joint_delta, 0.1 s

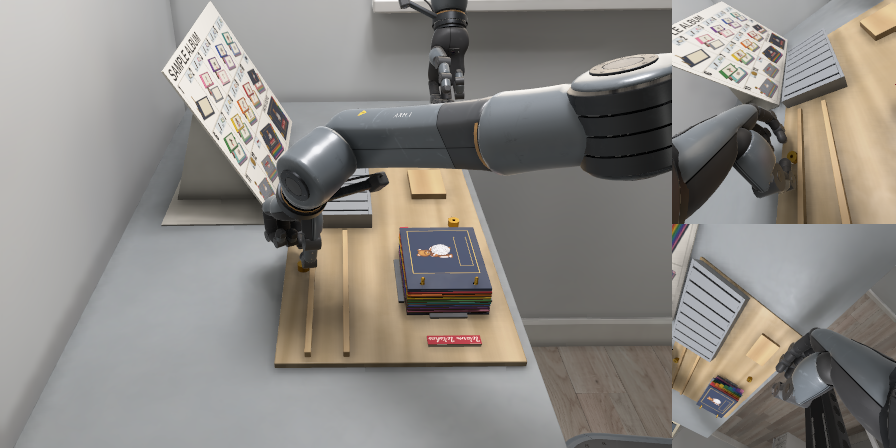R joints 38 90 -52 96 132 -71 87, 489 -330 150, -9 96 -26, 2 -26 -97, 15, tips 17 31 124, 25 63 125, 6 62 125, -13 40 66. L joints 72 28 -84 56 103 -36 -27, 699 28 33, 0 0 -100, -53 85 0, 12, tips 17 -27 108, 26 -66 109, 6 -44 75, -13 -40 67. Torso joints 671. Base. Camera 551 816 582, 10 -84 -53, -99 -11 -1

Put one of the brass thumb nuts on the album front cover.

R500500500501500500501501t500500500i500500500m500500500r500500500 L495495503492500501493501t500500500i500500500m500500500r500500500 B500500500
